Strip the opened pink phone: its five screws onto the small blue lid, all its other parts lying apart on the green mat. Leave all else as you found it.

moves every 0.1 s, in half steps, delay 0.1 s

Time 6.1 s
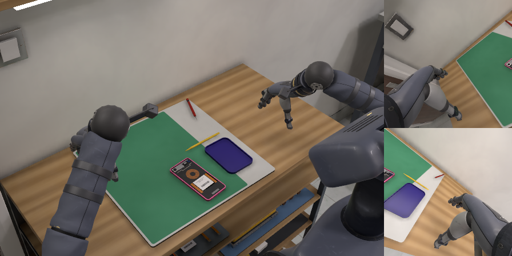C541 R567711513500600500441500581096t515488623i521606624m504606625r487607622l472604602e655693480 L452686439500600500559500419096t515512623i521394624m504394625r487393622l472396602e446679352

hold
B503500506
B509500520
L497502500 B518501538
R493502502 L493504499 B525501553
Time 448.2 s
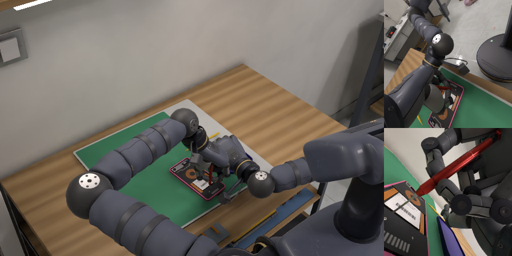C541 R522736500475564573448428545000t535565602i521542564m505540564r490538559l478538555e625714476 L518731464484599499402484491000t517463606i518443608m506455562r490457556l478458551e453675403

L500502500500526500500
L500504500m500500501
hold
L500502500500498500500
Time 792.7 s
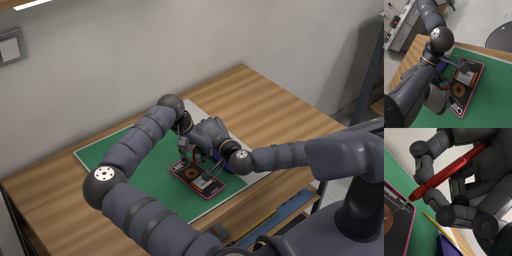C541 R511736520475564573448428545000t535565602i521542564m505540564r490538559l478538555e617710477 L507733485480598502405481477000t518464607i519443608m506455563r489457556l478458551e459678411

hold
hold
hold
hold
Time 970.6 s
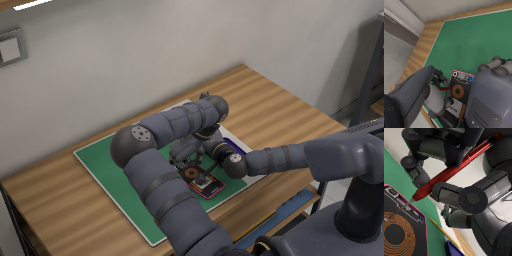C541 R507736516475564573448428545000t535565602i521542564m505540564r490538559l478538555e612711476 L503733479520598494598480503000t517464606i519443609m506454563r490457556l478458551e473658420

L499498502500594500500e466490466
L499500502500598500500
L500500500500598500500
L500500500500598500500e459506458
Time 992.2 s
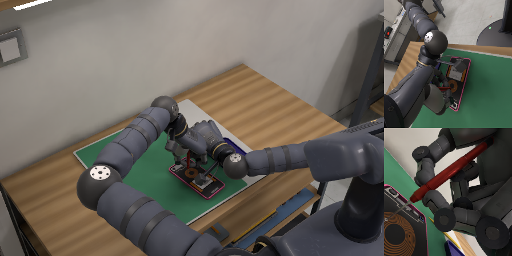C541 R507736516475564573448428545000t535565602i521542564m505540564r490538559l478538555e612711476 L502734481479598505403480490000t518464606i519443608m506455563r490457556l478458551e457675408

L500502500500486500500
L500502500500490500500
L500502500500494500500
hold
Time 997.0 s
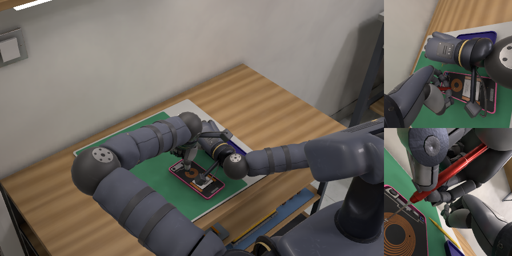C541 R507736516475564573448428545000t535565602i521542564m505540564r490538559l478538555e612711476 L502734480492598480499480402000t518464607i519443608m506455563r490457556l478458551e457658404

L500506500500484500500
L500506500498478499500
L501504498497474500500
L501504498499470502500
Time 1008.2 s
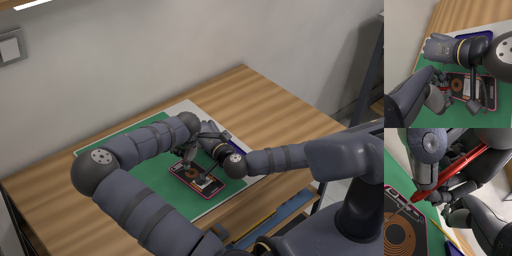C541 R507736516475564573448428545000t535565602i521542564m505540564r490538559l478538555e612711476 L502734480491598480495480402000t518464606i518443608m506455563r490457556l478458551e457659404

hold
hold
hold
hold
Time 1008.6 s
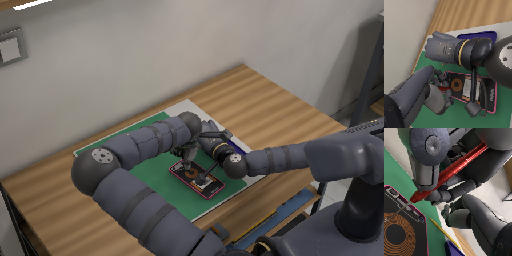C541 R507736516475564573448428545000t535565602i521542564m505540564r490538559l478538555e612711476 L502734480492598480499480402000t518464606i518443608m506455563r490457556l478458551e457659404

hold
hold
L500506500500494500500
L500506500500490500500
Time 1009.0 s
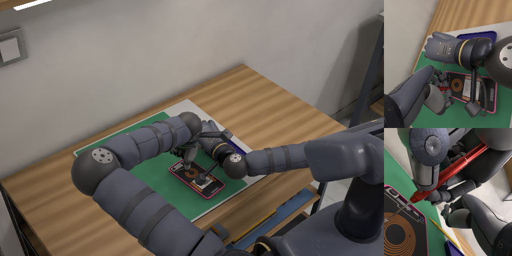C541 R507736516475564573448428545000t535565602i521542564m505540564r490538559l478538555e612711476 L502734480492598480499480402000t518464606i518443608m506455563r490457556l478458551e457659404

L500504500498484499500
L500504500498480499500e509490508
L501506498500474500500
L501504498499470502500
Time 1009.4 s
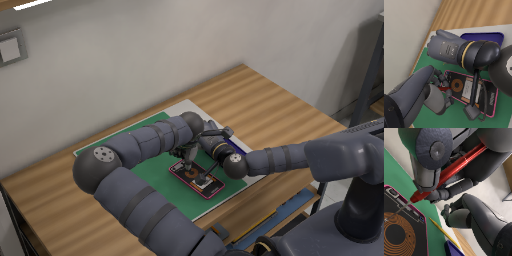C541 R507736516475564573448428545000t535565602i521542564m505540564r490538559l478538555e612711476 L502734480495598479510480403000t518464606i518443608m506455563r490457556l478458551e458658405

L500504500499468502500
L500506500500468500500
L500506497500468500500
L500504497500468500500
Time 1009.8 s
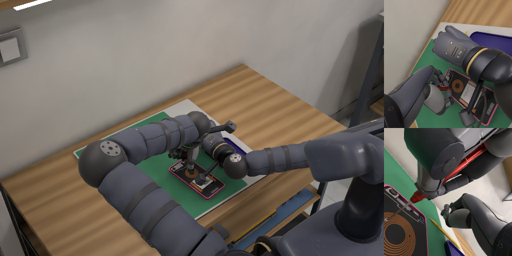C541 R507736516475564573448428545000t535565602i521542564m505540564r490538559l478538555e612711476 L502734479499598478532480407000t518464606i518443608m506455563r490457556l478458551e461656407

L500506500500468500500
L501506498499468502500e516494516
L501504498497468500500
L501506498498468499500
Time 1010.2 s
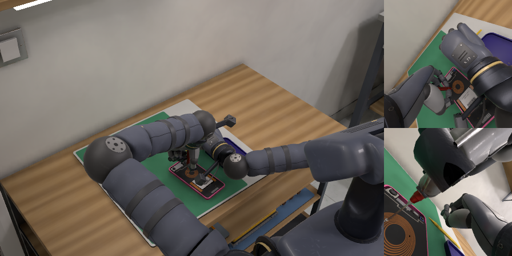C541 R507736516475564573448428545000t535565602i521542564m505540564r490538559l478538555e612711476 L502734479504598479553480417000t518464606i518443608m506455563r490457556l478458551e463655410

L501506498500468500500
L501504498500468500500
L501506498500468500500e517496514
L501506498499468502500
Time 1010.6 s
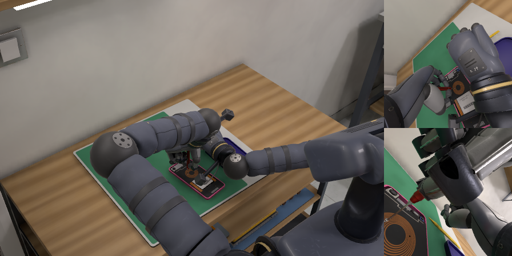C541 R507736516475564573448428545000t535565602i521542564m505540564r490538559l478538555e612711476 L502734479509598481571480432000t518464606i518443608m506455563r490457556l478458551e466655413

L501504498497468500500
L500506500498468499500
L501506498500468500500t499492496i501506497
L501504498500468500500
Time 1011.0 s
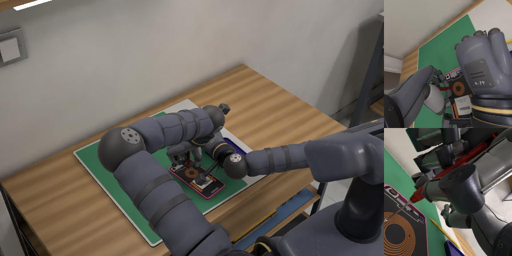C541 R507736516475564573448428545000t535565602i521542564m505540564r490538559l478538555e612711476 L503734479514598483585479451000t518464606i518443608m506455563r490457556l478458551e469655415

L501504498498468499500
L501506498498470499500
L501506498499470502500e517498514
L501504498499468502500
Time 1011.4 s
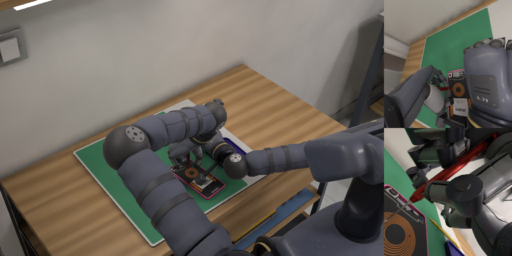C541 R507736516475564573448428545000t535565602i521542564m505540564r490538559l478538555e612711476 L503734479518598487594479472000t518464606i518443608m506454563r490457556l478458551e471656417

L501504498500468500500
L503506500498468499500
L501504498498468499500
L501504498500468500500
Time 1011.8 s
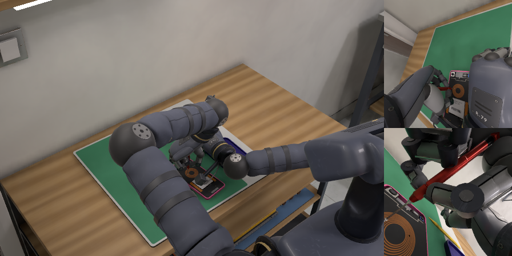C541 R507736516475564573448428545000t535565602i521542564m505540564r490538559l478538555e612711476 L503734479520598491598480495000t517464606i518443608m506454563r490457556l478458551e474656420

L503506500500468500500
L503506500500468500500
L500504500498476499500
L500504500498484499500
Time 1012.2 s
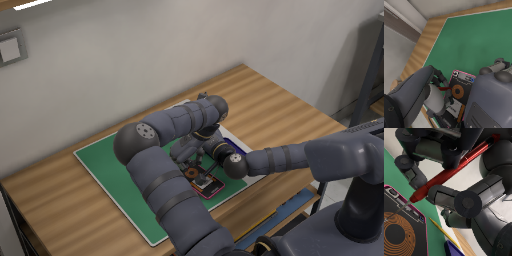C541 R507736516475564573448428545000t535565602i521542564m505540564r490538559l478538555e612711476 L503734479521598497596480518000t517464606i518443608m506454563r490457556l478458551e475657422

L502506501500490500500
hold
hold
L500504500
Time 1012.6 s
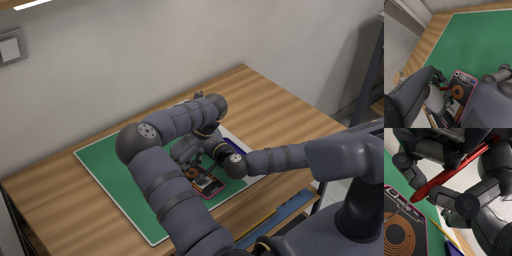C541 R507736516475564573448428545000t535565602i521542564m505540564r490538559l478538555e612711476 L504734479522598498594479526000t517464606i518443608m506454563r490457556l478458551e476658422

hold
hold
hold
L500500500
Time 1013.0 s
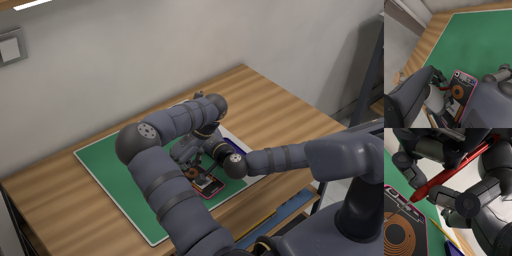C541 R507736516475564573448428545000t535565602i521542564m505540564r490538559l478538555e612711476 L503734479522598498594479526000t517464606i518443608m506454563r490457556l478458551e476658422

L500498500498502499500
L500496500497516500500
L500494500499532502500t500494497i501504498e498486493
L499492502500552500500
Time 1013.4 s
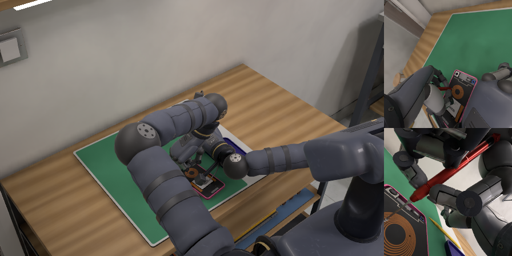C541 R507736516475564573448428545000t535565602i521542564m505540564r490538559l478538555e612711476 L503734479522598496595480522000t517464606i518443608m506454563r490457556l478458551e476658422

L499494502500570500500
L499498502500584500500e470490473
L499500502501594498500i501505498
L499500502500598500500t500493496i501506497e461494462
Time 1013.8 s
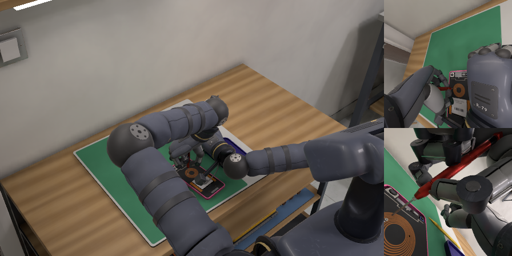C541 R507736516475564573448428545000t535565602i521542564m505540564r490538559l478538555e612711476 L503733479517598486594480473000t517464607i519443608m506454563r490457556l478458551e472655418

L499498502500598500500t501492496
L500498503500598500500e459506461
L500500503500598500500
L499500502500598500500t500492496e462514461
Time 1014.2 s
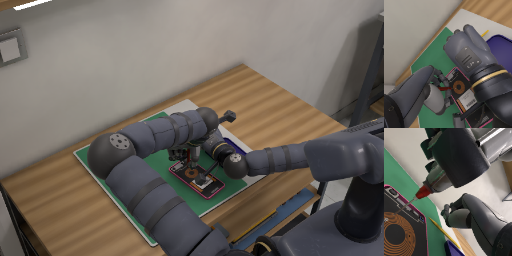C541 R507736516475564573448428545000t535565602i521542564m505540564r490538559l478538555e612711476 L502733479503597478551479417000t518464607i519443608m506454563r490457556l478458551e463655410

L500500500501598498500
L502500501501596498500
L500500503500594500500
L502500504500594500500e486528491
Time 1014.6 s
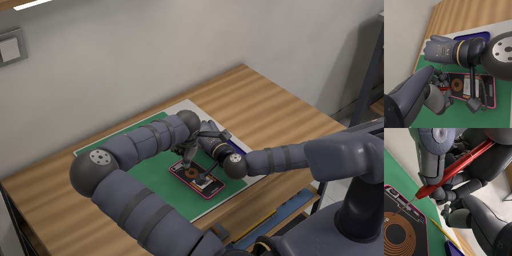C541 R507736516475564573448428545000t535565602i521542564m505540564r490538559l478538555e612711476 L502733480488598482482480404000t517464607i519443608m506454563r490457556l478458551e456660403

L502500501500594500500
L503500500500596500500
L503502500500598500500
L503502500500590500500
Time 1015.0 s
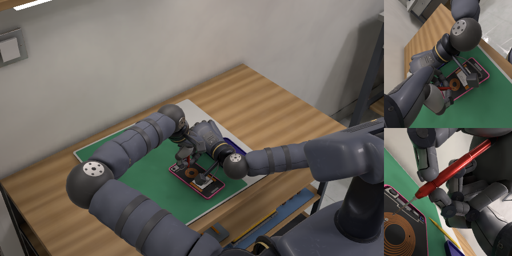C541 R507736516475564573448428545000t535565602i521542564m505540564r490538559l478538555e612711476 L502733480479597493424479439000t517464607i519443608m506454563r490457556l478458551e454668403

L503502500500576500500e517520527
L503502500500558500500
L503502500500540500500
L500502500500520500500
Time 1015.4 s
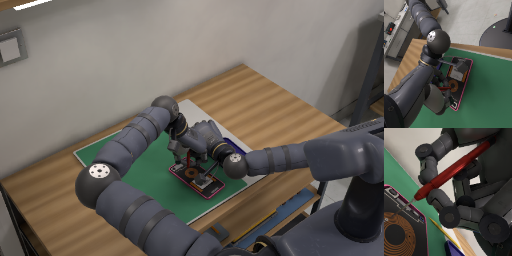C541 R507736516475564573448428545000t535565602i521542564m505540564r490538559l478538555e612711476 L503733481479598506403480490000t517464607i519443608m506454563r490457556l478458551e457673408

L497502500502504501500
L498500499502494501500
L500500500500490500500
L500500500500488500500
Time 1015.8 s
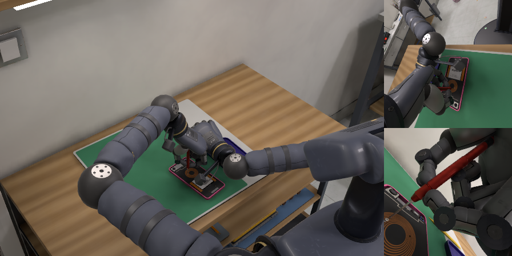C541 R507736516475564573448428545000t535565602i521542564m505540564r490538559l478538555e612711476 L502734481479598508402480497000t517464607i519443608m506454563r490457556l478458551e457674408

L500502500500486500500
L500502500500486500500
L500502500500488500500
L500502500500488500500
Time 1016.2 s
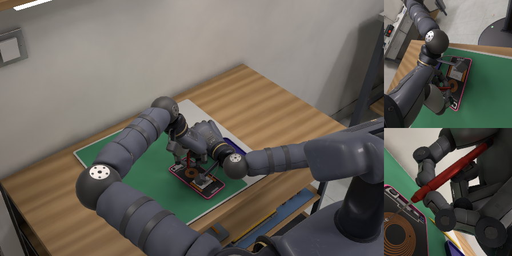C541 R507736516475564573448428545000t535565602i521542564m505540564r490538559l478538555e612711476 L502734481479598506403480487000t517464607i519443608m506454563r490457556l478458551e457674407

L500502500500488500500
Lt500494497i500504498
Li501505498
Li501504498
